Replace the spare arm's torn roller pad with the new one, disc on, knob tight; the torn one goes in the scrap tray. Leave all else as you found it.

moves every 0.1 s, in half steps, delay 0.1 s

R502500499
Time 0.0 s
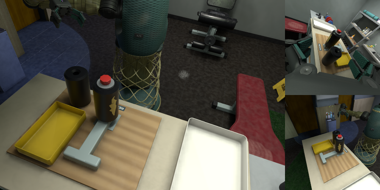C545 R433608470559535427431475432112e331636599

R504484495503500501500
R508458489505502502500
R521454472515504503500
R535472451525506504500
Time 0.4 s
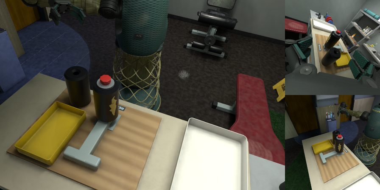C545 R434603468558537428430477432112e331632596

R545490436532506508500
R545502432534508509500
R545506432534510508500
R544506435532512508500
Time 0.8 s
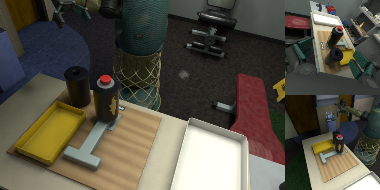C545 R443601454552557436428490432112e334607579

R544506435530512509500
R544506435531512510500
R543506433531514510500
R544506435531514510500
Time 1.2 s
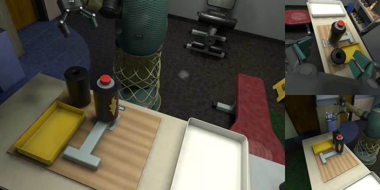C545 R452603440542574448422500437112e345583560

R544506435532516512500
R543506433530516513500
R543506433528516514500
R542504436527516512500
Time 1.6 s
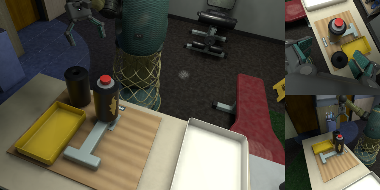C545 R461605426530588463415507447112e363566540

R542500436527516515500
R543498433527518515500
R544494435527518515500
R542490436526518518500
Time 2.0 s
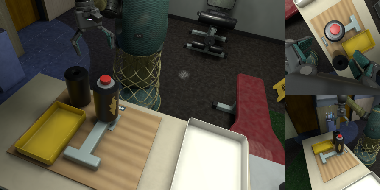C545 R470605411517597480409508460112e384555521

R540494437524516519500
R540504439523516517500
R531522453517514514500
R518540474509508509500
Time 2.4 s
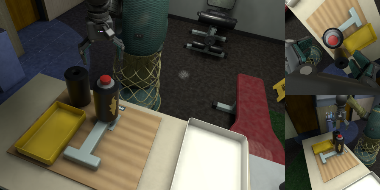C545 R479605398503600498404502473112e410552504

R504538491
R499520498
R500508500498500501500
R501504502
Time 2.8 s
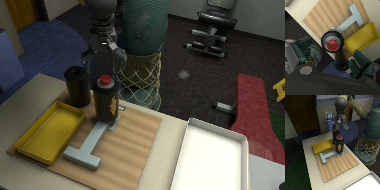C545 R480611396500600500403500475112e416555498

R501502502
hold
hold
hold
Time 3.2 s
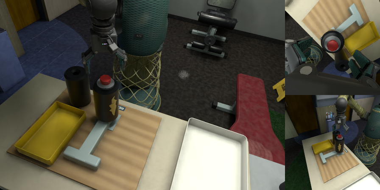C545 R480612396500600500403500475112e416555498

R501524502500500500460
R499548503500500500460
R498554501502500499460
R497540499500500500460
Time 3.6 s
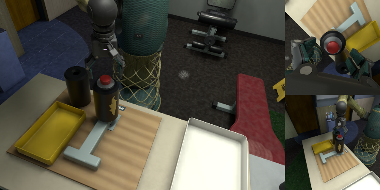C545 R480618396500600500403500475086e415556498

R500520500500500500481
hold
hold
R502500499500500500476
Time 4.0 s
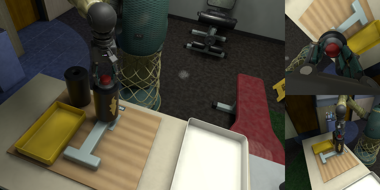C545 R479622396500600500403500475054e414558497

hold
R501498502
hold
hold
hold
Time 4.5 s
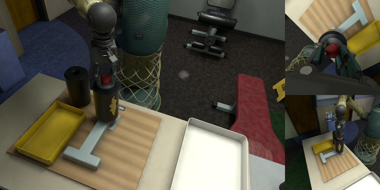C545 R479622396500600500403500475039e414558497

R501498502500484500500
R501498502498470501500
R501498502498462501500
R501498502500458500500
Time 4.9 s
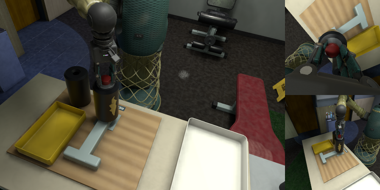C545 R480622396500600500408500462039e413559497

R501498502500434500500
R501498502500412500500
R501498502498400501500
R501498502498398501500
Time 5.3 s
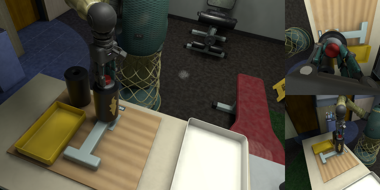C545 R480622396500600500440500420039e410564495

R501498502498396501500
R499500503498396501500
R499500503498396501500
R499500503498396501500
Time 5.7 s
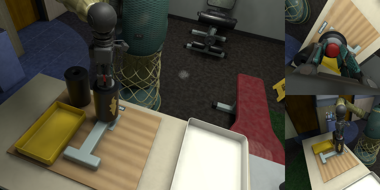C545 R480622396500600500514500401039e407570492

R499500503498398501500
R499500503498398501500
R497500504500398500500
R497500504500396500500
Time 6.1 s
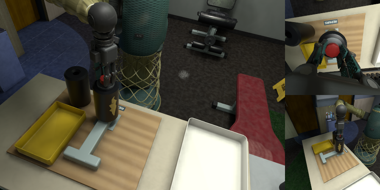C545 R480622396500600500579500439039e405576490

R497500504500398500500
R496500502500396500500
R498500501500398500500
R498500501500404500511
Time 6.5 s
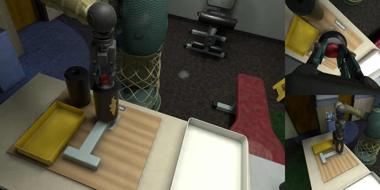C545 R479622396500600500600500502039e403581488

R498500501500438500500
hold
hold
hold
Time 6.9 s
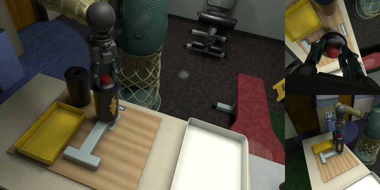C545 R479622396500600500589500546050e402583487

hold
hold
hold
R502500499500542500500
R502500499500586500500
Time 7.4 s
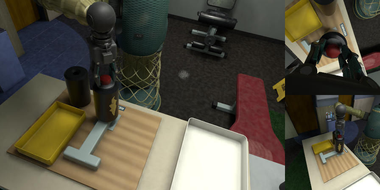C545 R479622396500600500589500546050e402583487

R503498501500602500500
R501496502500604500500
R501498502500604500500
R500500500500602500500
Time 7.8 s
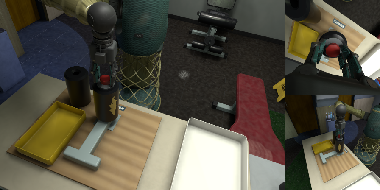C545 R479622396500600500598500478050e403579489

R500498500500602500500
R501498502499602498500
R501498502499606498500
R501500502500606500500
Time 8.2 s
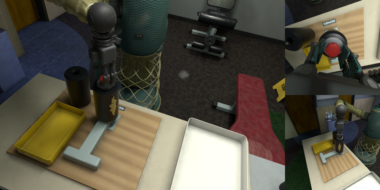C545 R479622396500600500554500416050e405574491

R502500499500606500500
R504498500500608500500
R503498501500608500500
R500498500500610500500e519464514
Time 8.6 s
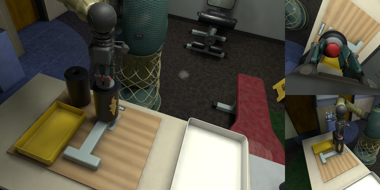C545 R480622396500600500478500403050e407568493

R500500500500608500500
R503498501500608500500
R503498501499606498500
R500498500499608498500
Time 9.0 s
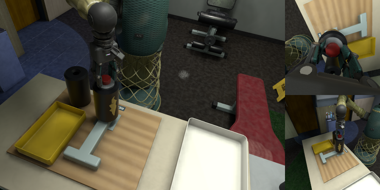C545 R480622396500600500414500450050e412561496

R500498500500608500500
R502500499500608500500
R502498499500610500500e535462517
R501498502500608500500
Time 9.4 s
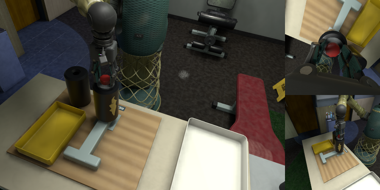C545 R480622396500600500404500528050e416554499

R500498500500608500500
R500500500500608500500
R500500500500610500500
R503498501500608500500e548464517
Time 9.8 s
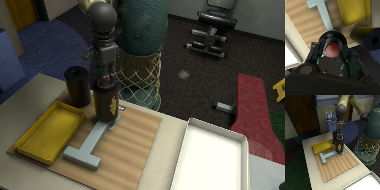C545 R479622396500600500454500589050e424547502

R503498501500608500500
R502498499500608500500
R500500500500608500500
R500498500500610500500
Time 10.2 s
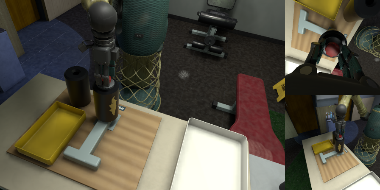C545 R479622396500600500532500595050e435540505

R501498502500580500500e548480512
R501498502500536500500
hold
R497502499500500500480
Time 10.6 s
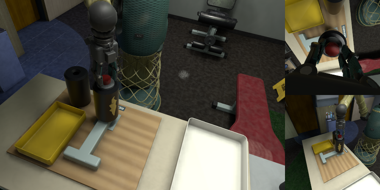C545 R480622396500600500579500562050e444536508

R500500500
hold
hold
hold
